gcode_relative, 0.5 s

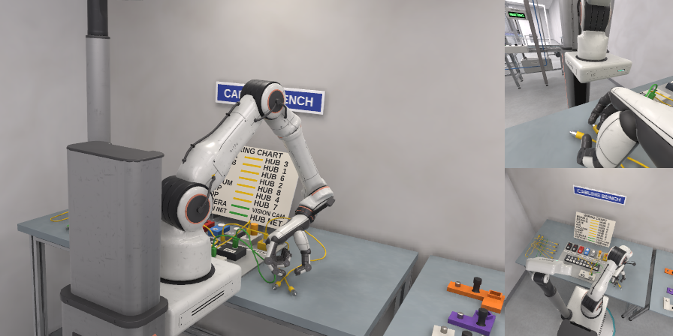R 370 -163 40, -35 -37 -86, -74 67 1, 12, tips 24 43 155, 25 91 157, 9 61 105, -14 57 94, -31 55 85. Base. Camera -860 -716 671, 85 48 -22, 51 -86 6

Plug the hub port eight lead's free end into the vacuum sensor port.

G91 G1 X-1.8 Y-1.6 Z-7.2 A0.0 B0.0 C0.0 S12.1
